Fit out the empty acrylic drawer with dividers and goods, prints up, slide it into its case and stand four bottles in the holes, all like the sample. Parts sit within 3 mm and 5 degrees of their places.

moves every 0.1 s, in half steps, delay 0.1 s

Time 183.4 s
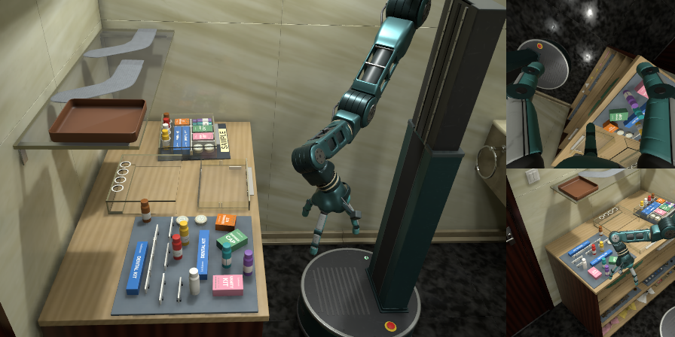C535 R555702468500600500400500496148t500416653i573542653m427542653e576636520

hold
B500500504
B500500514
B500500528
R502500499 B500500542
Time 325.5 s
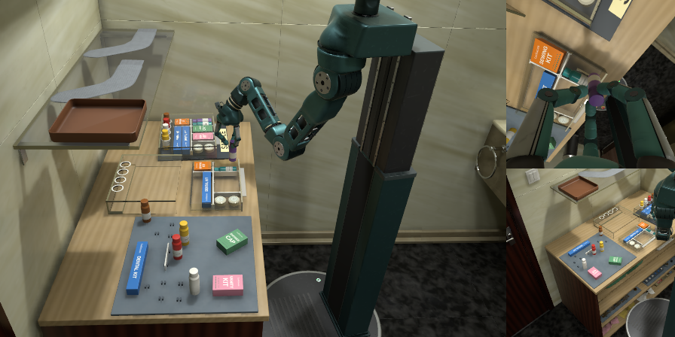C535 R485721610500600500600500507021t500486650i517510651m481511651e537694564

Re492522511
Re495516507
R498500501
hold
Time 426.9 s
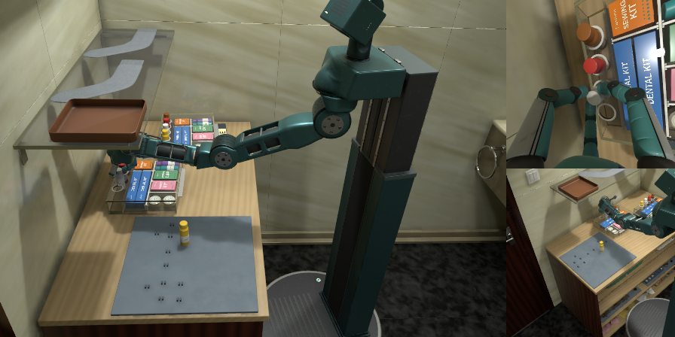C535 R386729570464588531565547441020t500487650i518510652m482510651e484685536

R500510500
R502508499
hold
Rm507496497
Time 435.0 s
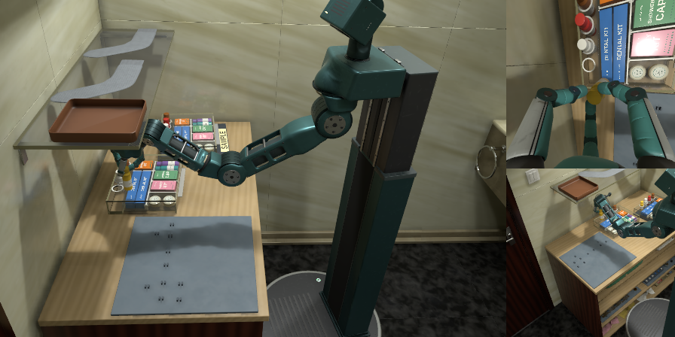C535 R397711549468592521579538452021t500485650i519511652m483510652e490695528

R441522546500488504500
R466524526
R484522509499496503500
R496516500
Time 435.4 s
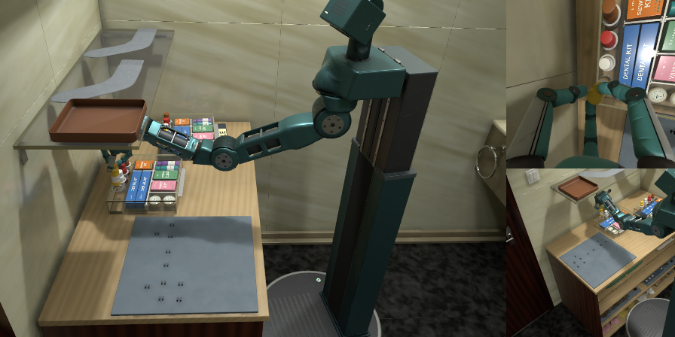C535 R386715558465592518582539458021t500485650i519511652m483510652e484686535

hold
hold
hold
hold
R503502498501500497500
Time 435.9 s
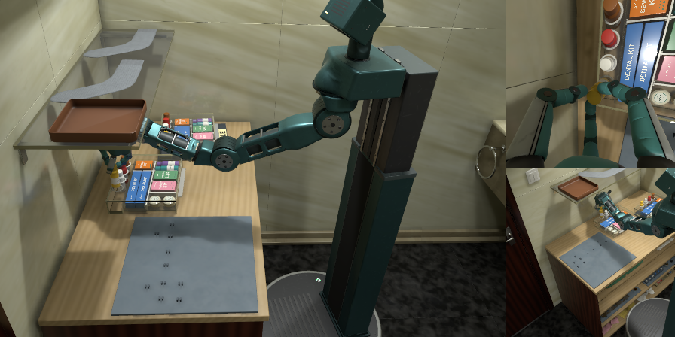C535 R386716558465592518582540458021t500485650i519511652m483510652e485686535

R505506497
R505508497
R503510498
R500510500
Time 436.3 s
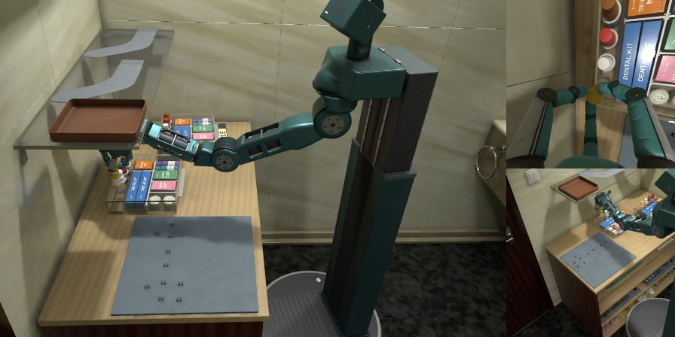C535 R387717557466592518582539458021t500485650i519511652m483510652e485687535

R500512500
R500512500
R500512500
R500510500
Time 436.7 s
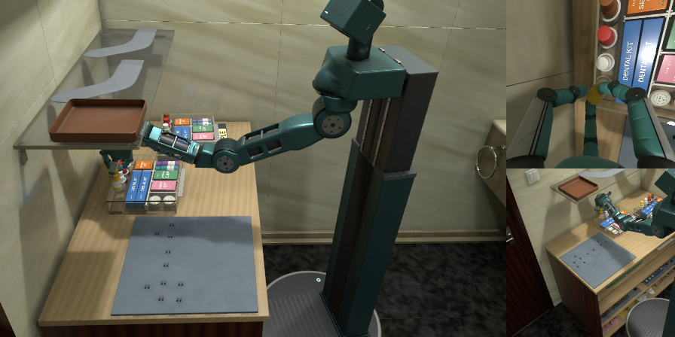C535 R387720557466592518582539458021t500485650i519511652m483510652e486688535

R500512500
R500512500
R502512499
R502512499
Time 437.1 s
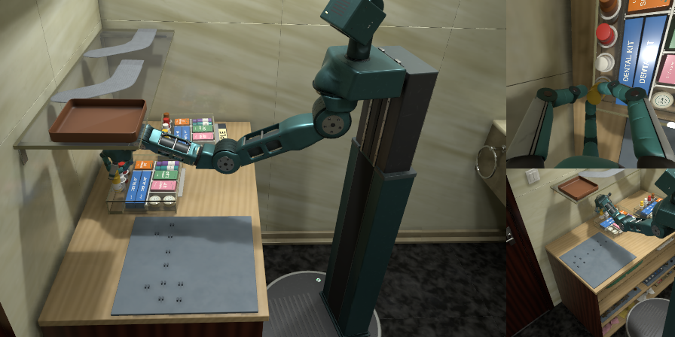C535 R387722557466592518582539458021t500485650i519511652m483510652e486688535

R500512500
R500510500
R500510500
R500512500
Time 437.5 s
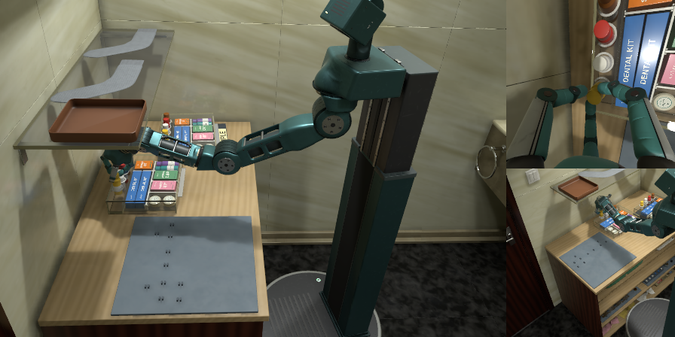C535 R387725557466592518582539458021t500485650i519511652m483510652e486689535

R500512500
R500510500
R500510500
R500510500
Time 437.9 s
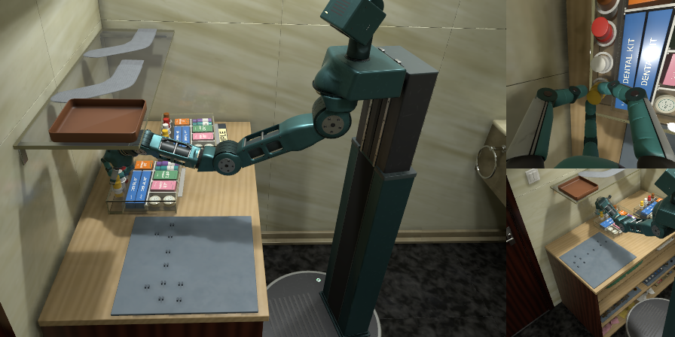C535 R387727557466592518582539458021t500485650i519511652m483510652e487690535

R500512500
R500512500
R500512500
R500508500
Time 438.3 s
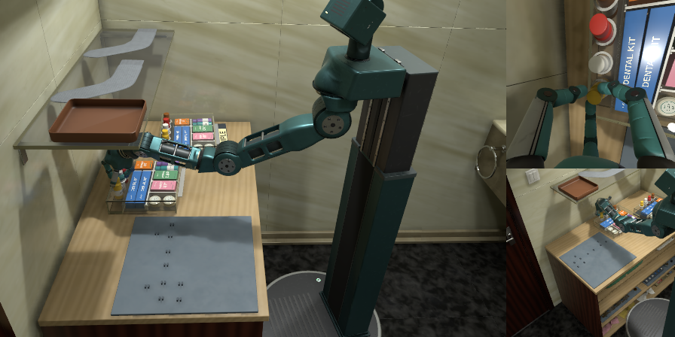C535 R387730557466592518582539458021t500485650i519511652m483510652e487690535

hold
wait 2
Rt500497501i495497498m504498498
Rt500491502i501500500m498501500
Rt500489503i504502501m494503501
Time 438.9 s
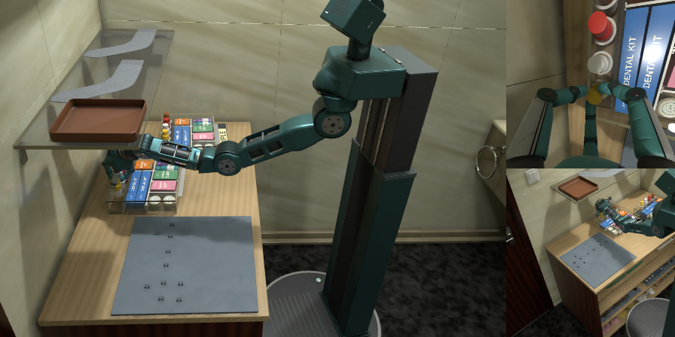C535 R387731557466592518582539458021t500485650i519511652m483510652e487690535

Rt500491502i504503501m494503501
Ri504502501
Ri502501500m498501500
hold
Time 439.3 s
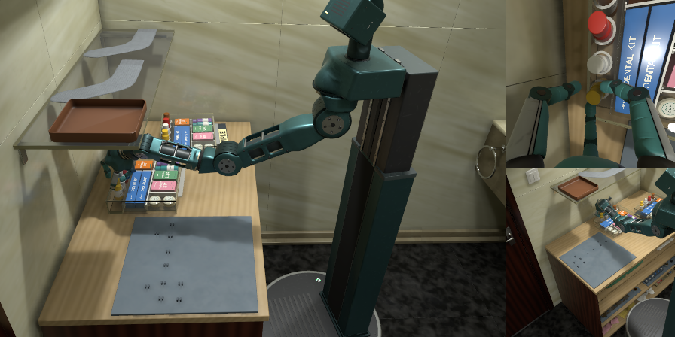C535 R387731557466592518582539458036t500474653i523513653m477513653e487690535

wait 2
R500488500
R500474500t500497500i502501500m498501500
R503454501t500492500i507504500m493504500
R509440500t500487500i512507500m488507500
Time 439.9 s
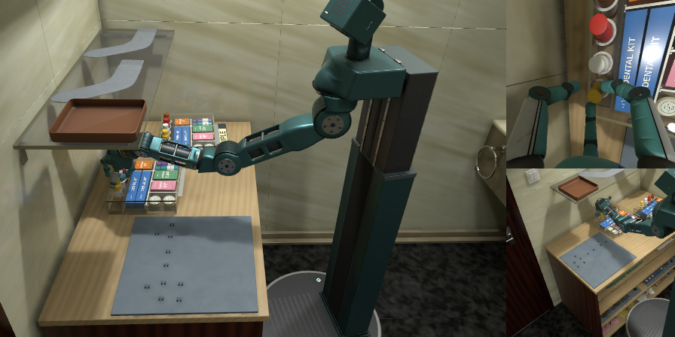C535 R387728557466592518582539458038t500472653i524514652m477514653e487690535

R528428496t500484500i515508500m485509500
R553426493t500483500i516509500m484509500
R579442490t500483500i516509500m484509500
R596464488t500483500i516509500m484509500
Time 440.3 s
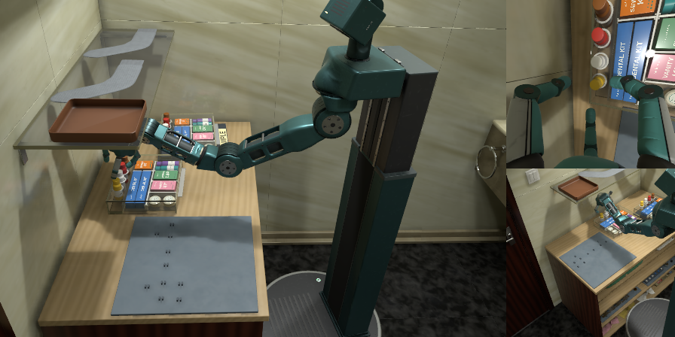C535 R393714557465592518582539458074t500454653i539522653m461522653e488693535

R611486486t500482500i516509500m484509500
R620500486t500482500i516509500m484509500
R613512485t500482499i516509499m484509499
R593518487t500485499i514508499m486508499
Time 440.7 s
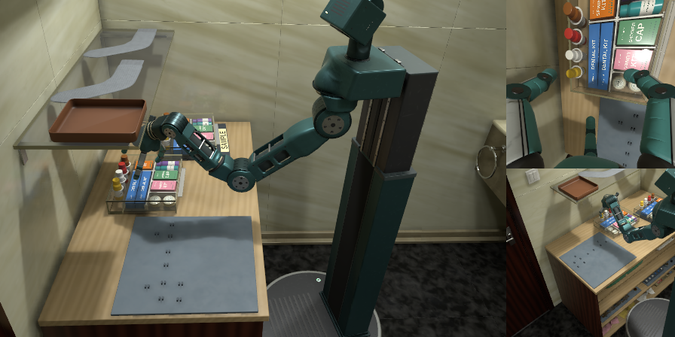C535 R415709554465592518582540459120t500431653i559534653m441534653e499707534

R561520491
R532520496t500495500
R511514499
hold
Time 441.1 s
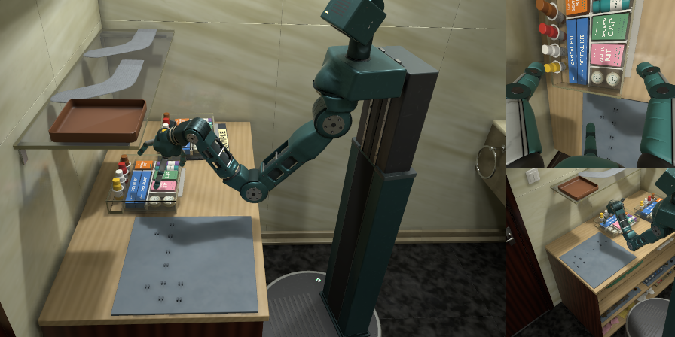C535 R429713552465592518582540459148t500416652i573542652m428542652e508715533

hold
Rt500501500
hold
hold
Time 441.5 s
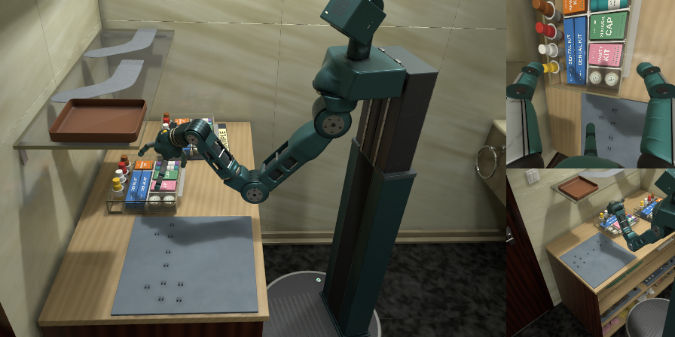C535 R429714552466592518582539459148t500415652i573542652m427542652e509715533

hold
hold
hold
hold
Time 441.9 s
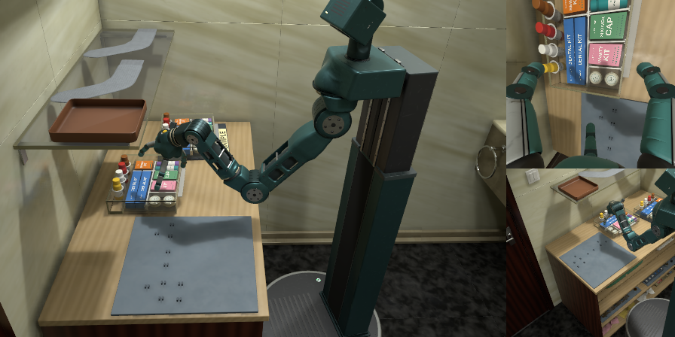C535 R429714552466592518582539459148t500416652i573542652m427542652e509715533

hold
hold
hold
hold
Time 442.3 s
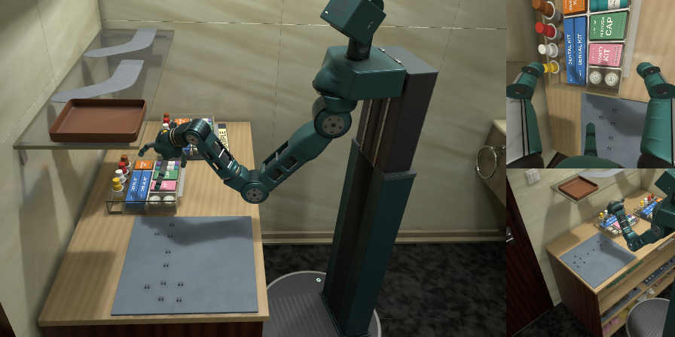C535 R429714552466592518582539459148t500416652i573542652m427542652e509715533

done
